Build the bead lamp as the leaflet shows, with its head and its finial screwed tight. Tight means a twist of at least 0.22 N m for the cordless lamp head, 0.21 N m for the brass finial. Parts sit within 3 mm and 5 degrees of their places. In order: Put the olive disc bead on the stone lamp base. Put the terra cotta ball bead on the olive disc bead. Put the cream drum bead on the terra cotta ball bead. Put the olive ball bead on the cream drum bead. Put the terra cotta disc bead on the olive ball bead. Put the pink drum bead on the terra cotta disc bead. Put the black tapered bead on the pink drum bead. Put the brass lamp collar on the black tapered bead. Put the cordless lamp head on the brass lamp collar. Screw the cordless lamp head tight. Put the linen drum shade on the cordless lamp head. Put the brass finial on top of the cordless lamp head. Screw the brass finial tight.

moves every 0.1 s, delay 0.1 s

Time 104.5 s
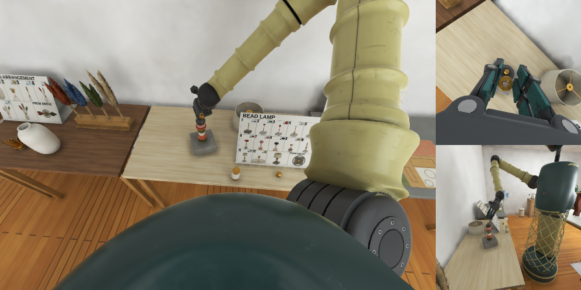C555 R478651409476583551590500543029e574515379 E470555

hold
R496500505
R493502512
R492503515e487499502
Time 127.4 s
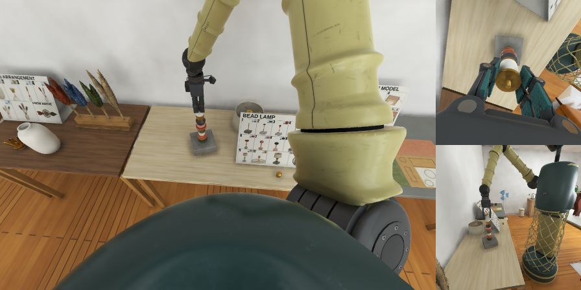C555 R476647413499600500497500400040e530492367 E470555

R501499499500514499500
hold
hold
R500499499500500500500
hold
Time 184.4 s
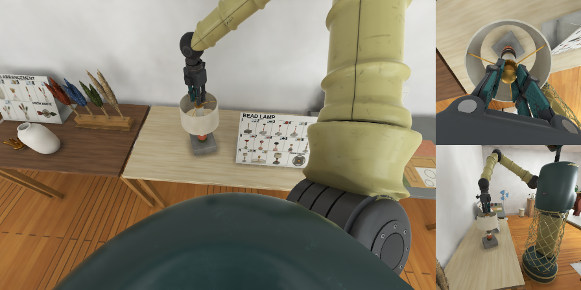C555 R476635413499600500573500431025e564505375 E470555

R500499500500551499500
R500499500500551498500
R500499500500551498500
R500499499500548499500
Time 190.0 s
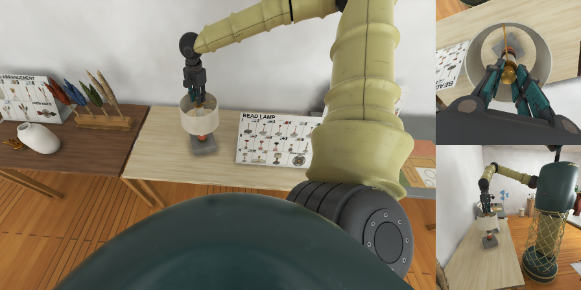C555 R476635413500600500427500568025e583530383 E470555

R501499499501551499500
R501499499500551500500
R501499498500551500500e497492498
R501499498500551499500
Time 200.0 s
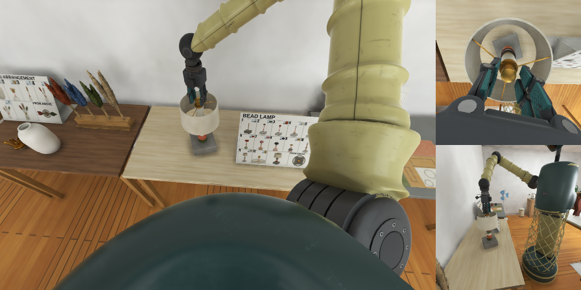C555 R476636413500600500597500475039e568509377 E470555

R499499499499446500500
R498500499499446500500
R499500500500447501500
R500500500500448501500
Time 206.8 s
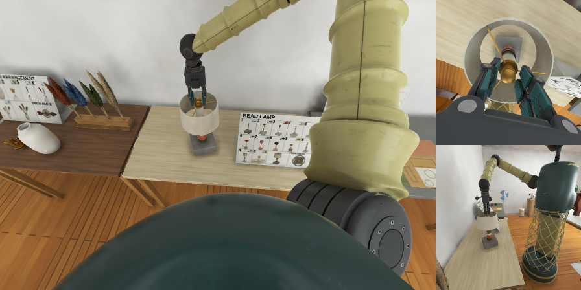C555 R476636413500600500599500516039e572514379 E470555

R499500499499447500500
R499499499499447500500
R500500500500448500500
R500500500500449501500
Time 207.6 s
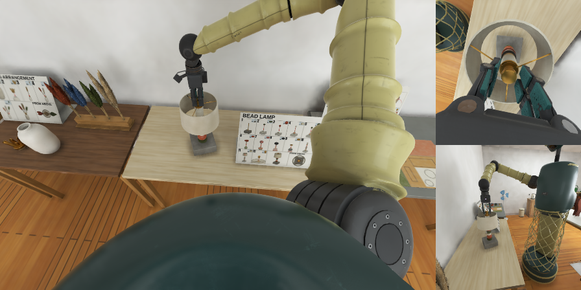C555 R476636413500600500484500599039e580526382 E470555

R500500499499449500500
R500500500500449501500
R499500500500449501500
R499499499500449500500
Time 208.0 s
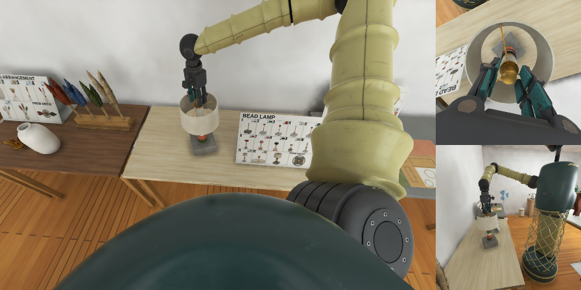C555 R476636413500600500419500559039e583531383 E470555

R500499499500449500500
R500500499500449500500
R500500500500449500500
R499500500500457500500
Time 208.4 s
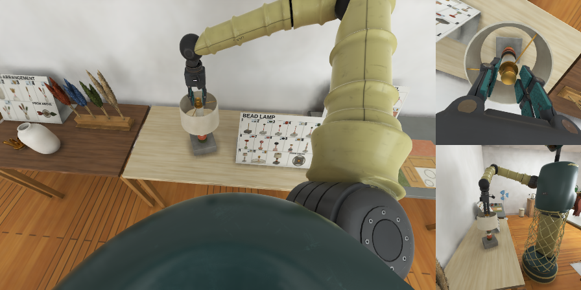C555 R476636413500600500401500486039e585534384 E470555

R499500499500476500500
hold
hold
hold
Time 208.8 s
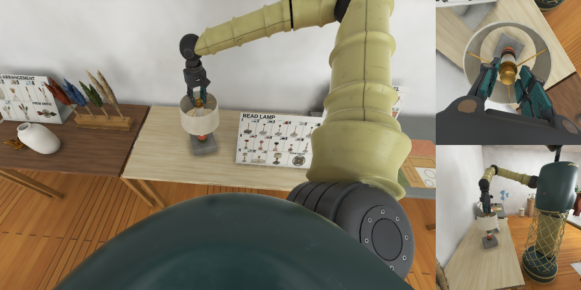C555 R476636412500600500410500457039e585536384 E470555

R500500500500511500476
R500500500500524500500
R499499500500537500500
R499499499500547500500
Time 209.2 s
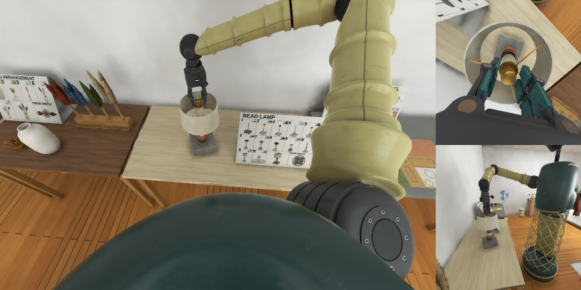C555 R476636413500600500402500480039e585535384 E470555

R499499499500552500500
R499500499500553499500
R500500500500552499500
R500500499500552500500
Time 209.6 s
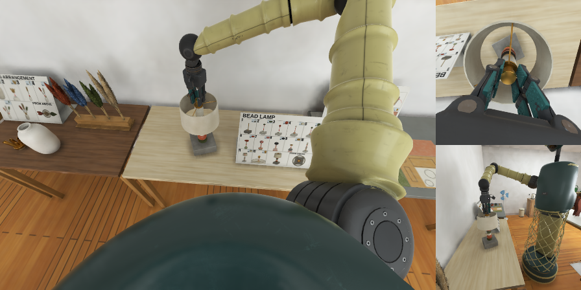C555 R476636413500600500416500554025e583531383 E470555

R500500499500552500500e498493498
R501500499500552500500
R501500498501553499500
R501500498500553499500
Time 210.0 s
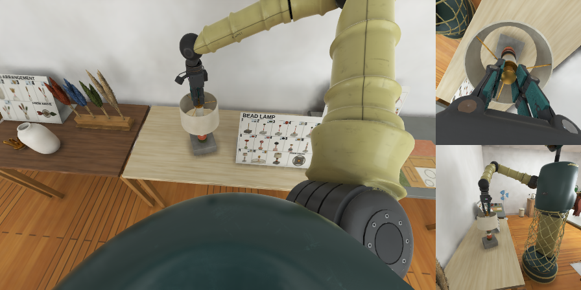C555 R476636413500600500489500599025e580526382 E470555

R500500498500552499500
R501500498500552499500
R501500498500553500500
R501500498500553499500
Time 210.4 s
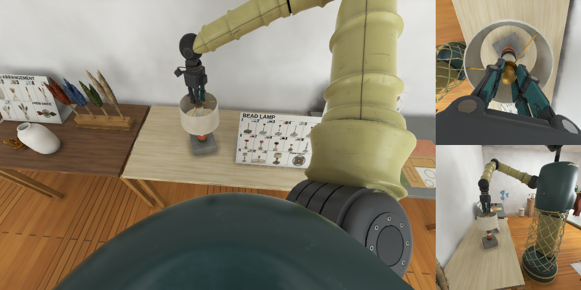C555 R476636413500600500555500584025e578522381 E470555

R501500498500552499500
R500500498500552499500
R500500498500553499500
R500500498500552499500
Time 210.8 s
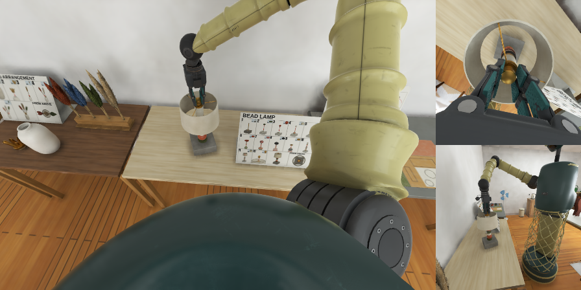C555 R476636413499600500598501520025e574516380 E470555

R500500498500546499500
R500500498500539499500
R500499498500533499500
R500499498500528499500
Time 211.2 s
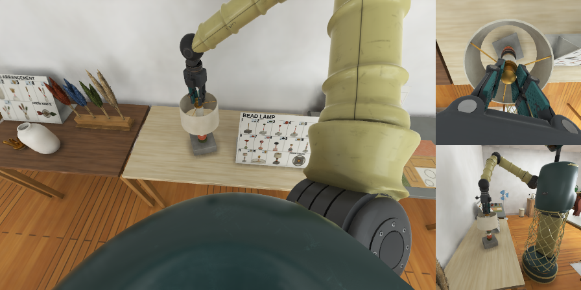C555 R476636413499600500590501456025e568509377 E470555

R500499498500523499500
R500499498500518499500
R500499498500513499500
R500499498499510499500
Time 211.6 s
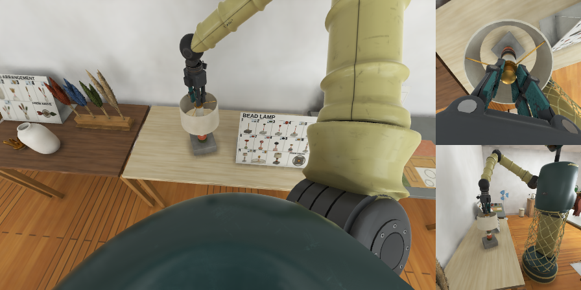C555 R476636413500600501570501428025e564505375 E470555

hold
R500499498500501500500
hold
hold
R500499498500508500500
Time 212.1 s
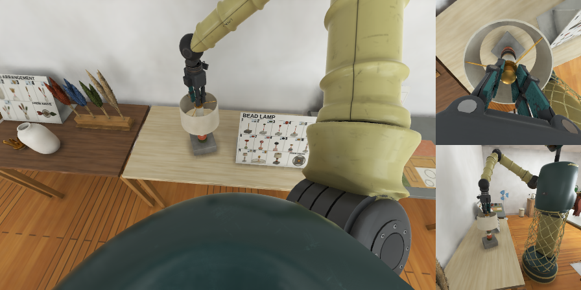C555 R476636413500600500566500425025e563504375 E470555

R500499498500518500500
R500499498500529500500
R500499498500534500500
R500499498500523499500
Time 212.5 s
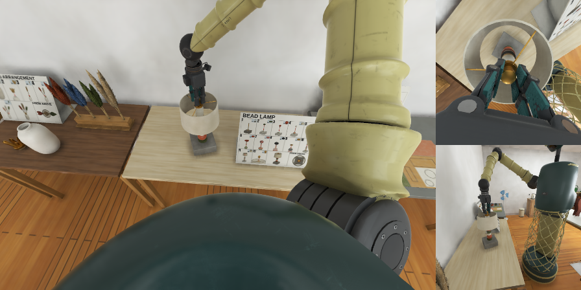C555 R476636413500600500545500411025e560501374 E470555

R500499498500509499500
hold
hold
R500499499500500500500
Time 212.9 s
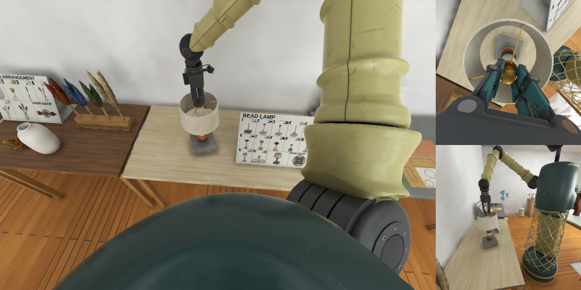C555 R476636413500600500525500403025e557499372 E470555

hold
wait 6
R500500499500500500525
R500499499
R500499499
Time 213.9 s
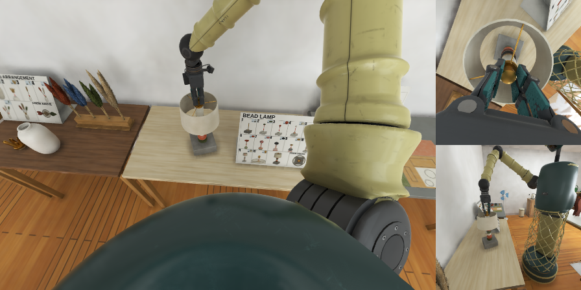C555 R476636413500600500525500403037e557499373 E470555

R500499499
hold
hold
R499492499
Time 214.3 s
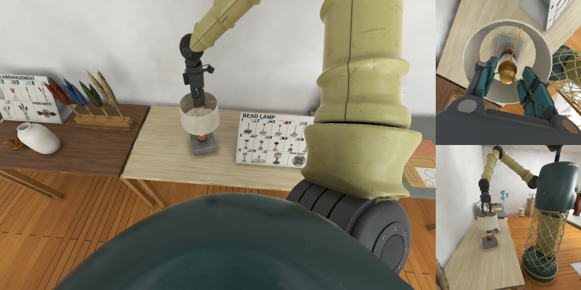C555 R476636413500600500525500403050e557499373 E470555

R500483499
R501476497500498499500
R502474494500495498500
R503478492501491497500
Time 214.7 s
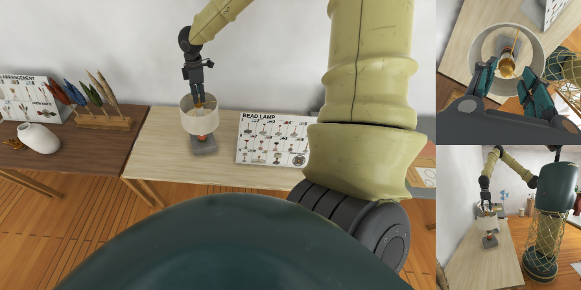C555 R476629412501600500527500404050e559496370 E470555

R505485488501488495500
R508489484502484494500
R509490481503480493500
R511489477505477491500
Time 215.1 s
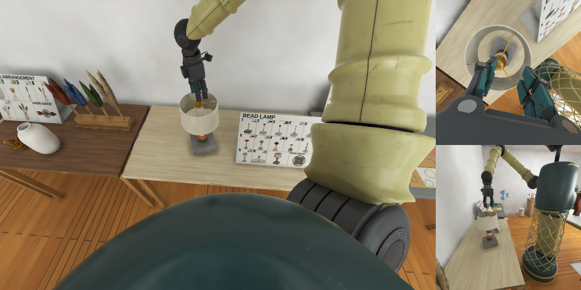C555 R479622406507600504547500412050e561491366 E470555

R512488474506474491500
R511487473507474492500
R511488475507475493500
R510490479506479494500
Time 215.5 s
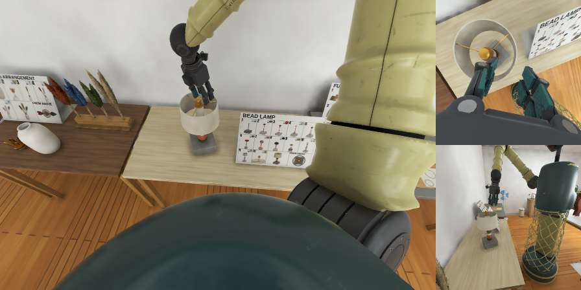C555 R485617396515597519576501435050e561482358 E470555

R508492484505483496500
R505494488504488497500
R503496492503492498500
R501498496502496499500
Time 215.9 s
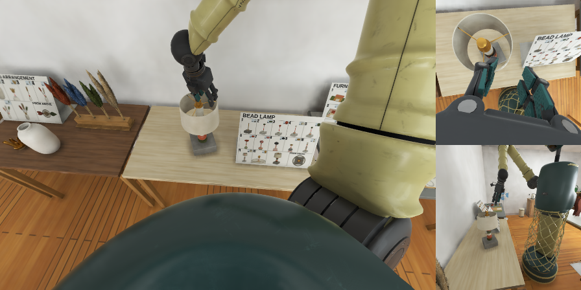C555 R488614389515594530589500455050e561475351 E470555

R500499498
hold
R500500500
hold
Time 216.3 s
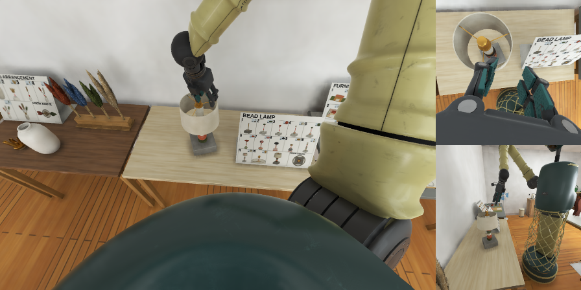C555 R488614388515594531590500457050e561474350 E470555

hold
hold
hold
hold
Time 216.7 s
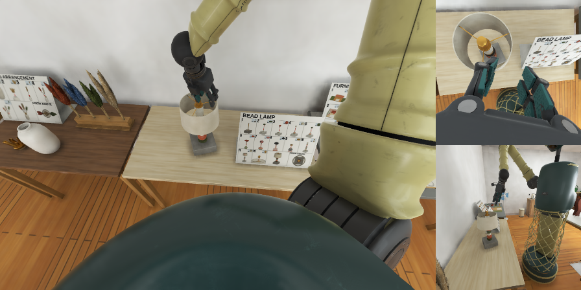C555 R488614388515594531590500457050e561474350 E470555

hold
hold
hold
hold
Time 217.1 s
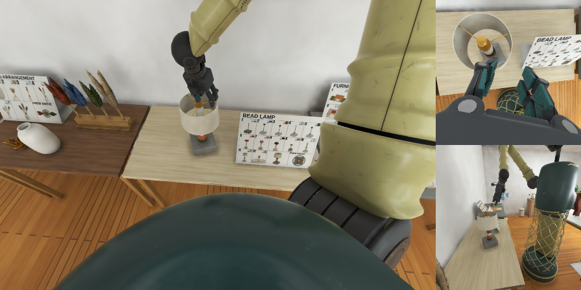C555 R488614388515594531590500457050e561474350 E470555

done
